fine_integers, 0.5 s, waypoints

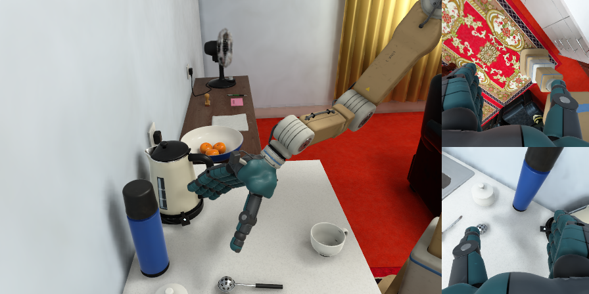R 676 -454 146, 64 -34 -69, -30 -94 18, 156, tips 0 -96 180, 43 93 183, 14 93 183, -14 93 183, -43 93 183. L 283 338 502, 0 0 -100, 0 -100 0, 156, tips 0 97 180, 43 -93 183, 14 -93 183, -14 -93 183, -43 -93 183. Camera 1095 23 701, -58 -64 -50, -72 69 -6
67619,-45427,14645,26383,-3164,10576,15640,0,-9626,18040,4273,9267,18346,1424,9267,18346,-1424,9267,18346,-4273,9267,18346,28260,33765,50232,-31401,9,54,15640,0,9661,18023,4273,-9339,18343,1424,-9339,18343,-1425,-9339,18343,-4273,-9339,18343

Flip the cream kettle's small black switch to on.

67202,-44530,15081,26471,-3192,10610,15640,0,-9665,18013,4273,9339,18316,1424,9339,18316,-1424,9339,18316,-4273,9339,18316,28255,33740,50245,-31403,8,43,15640,0,9662,18023,4273,-9339,18343,1424,-9339,18343,-1425,-9339,18343,-4273,-9339,18343
